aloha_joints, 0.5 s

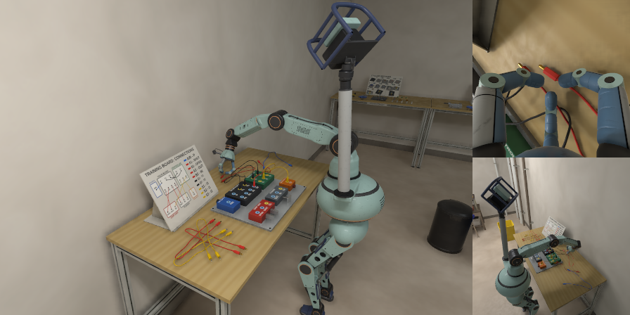R joints 2 67 48 38 68 65, 650 113 845, -5 56 -82, 7 -82 -57, 22, tips 0 -19 133, 17 10 133, -16 9 132. Torso joints 290. Base. Camera -302 1486 1661, 49 -78 -39, -85 -53 0
[0.041, 1.175, 0.832, 0.655, 1.190, 1.140, 0.16, 0.000, -0.019, 0.133, 0.017, 0.010, 0.133, -0.016, 0.009, 0.132, 0.290, 0.000, 0.000, 0.000]

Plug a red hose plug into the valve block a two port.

[0.018, 1.217, 0.797, 0.656, 1.171, 1.146, 0.15, 0.000, -0.019, 0.133, 0.017, 0.010, 0.133, -0.017, 0.009, 0.132, 0.290, 0.000, 0.000, 0.000]
